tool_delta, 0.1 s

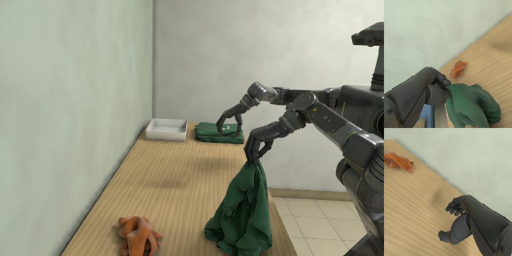R 189 395 1257, -3 100 0, -100 -3 6, 55, tips 15 12 124, 21 81 125, 4 82 125, -12 82 122, -28 85 109. L 219 350 848, -15 99 1, 99 15 -5, 0, tips 12 -49 120, 22 -57 126, 3 -57 126, -12 -50 122, -27 -53 109. Base. Camera 678, 1 29 96, 100 -5 0

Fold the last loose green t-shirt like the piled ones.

R500500500500500500501t500500500i500500500m500499500r500500500l500500500 L518488459508502506500t508475485i497521491m502511494r500499500l500500500 B500500500
